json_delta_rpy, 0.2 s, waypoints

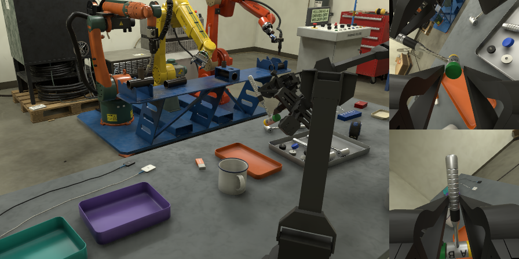R 496 1 226, 29 95 -10, 76 -29 -59, 15. L 404 19 164, 77 -25 -59, -64 -40 -66, 30. Camera -165 997 582, 64 -66 -39, -72 -70 1

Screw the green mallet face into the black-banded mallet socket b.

{"right": {"position": {"x": -0.8, "y": 0.8, "z": 0.0}, "rotation": {"roll": 0.0, "pitch": 0.0, "yaw": 0.1}, "grip": 0.08}, "left": {"position": {"x": -0.6, "y": -0.3, "z": -1.2}, "rotation": {"roll": 6.1, "pitch": -1.5, "yaw": -5.0}, "grip": 0.59}}
